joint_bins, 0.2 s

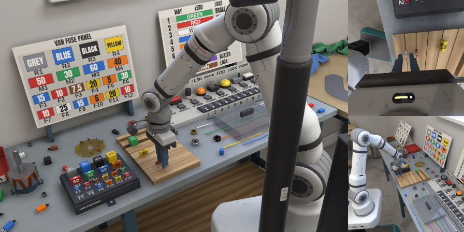R joints -48 18 122 0 41 118, 343 315 55, -1 -1 -100, 94 34 -1, 18. Torso joints 447. Camera -521 417 725, 85 -14 -50, -20 -98 -5

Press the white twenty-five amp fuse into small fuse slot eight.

128 128 128 128 128 128 42 128
